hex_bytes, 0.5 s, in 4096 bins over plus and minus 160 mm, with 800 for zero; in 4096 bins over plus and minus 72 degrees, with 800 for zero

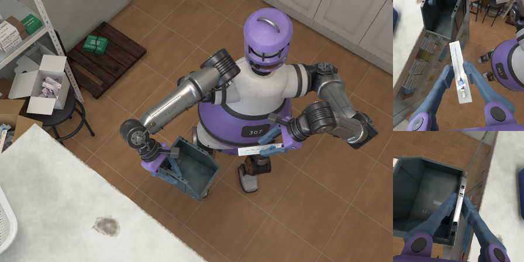R -21 1152 408, 55 77 -34, -52 0 -85, 4. L 248 1071 481, -54 84 -3, -5 1 100, 20. Camera 1295, 3 90 44, 100 -4 0

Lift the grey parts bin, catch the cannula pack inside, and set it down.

A095639869D28005E7FFFA858D8AB3800800800D6C
